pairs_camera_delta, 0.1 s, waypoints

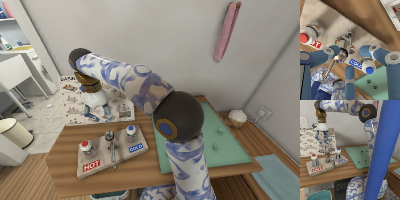R -206 75 509, 0 78 63, 90 -27 34, 38, tips 0 -28 147, 23 13 146, -23 13 147. Base. Camera 570, 0 -78 -62

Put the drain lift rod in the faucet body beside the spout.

position x=+0 y=-31 z=-25 rotation rx=-0.1 ry=-0.2 rz=+0.8 grip=+16 thumb thumb_x=+0 thumb_y=-8 thumb_z=+0 index index_x=+7 index_y=+4 index_z=+0 middle middle_x=-8 middle_y=+4 middle_z=+0 | base forward=+0 left=+0 turn_left=+0.0
